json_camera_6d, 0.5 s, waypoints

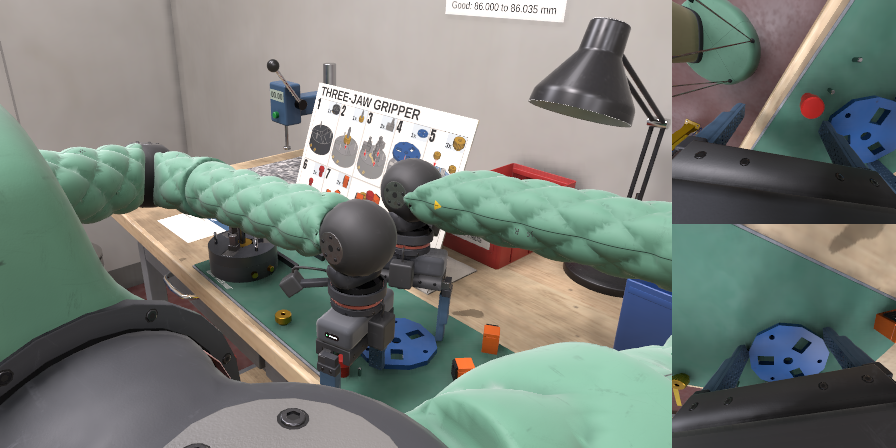R 99 151 838, -4 95 31, 95 13 -29, 104. L 25 205 719, 0 91 41, 53 -35 77, 104. Camera 508, 0 -91 -41
{"right": {"position": [0.099, 0.151, 0.838], "rotation": [0.310, -0.282, 0.908, 0.950, 0.127, -0.285], "gripper": 0.104}, "left": {"position": [0.025, 0.205, 0.719], "rotation": [-0.846, -0.217, 0.487, 0.533, -0.348, 0.771], "gripper": 0.104}}

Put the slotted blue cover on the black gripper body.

{"right": {"position": [0.089, 0.081, 0.813], "rotation": [0.313, -0.276, 0.909, 0.949, 0.128, -0.288], "gripper": 0.094}, "left": {"position": [0.017, 0.134, 0.698], "rotation": [-0.844, -0.221, 0.488, 0.536, -0.352, 0.767], "gripper": 0.105}}
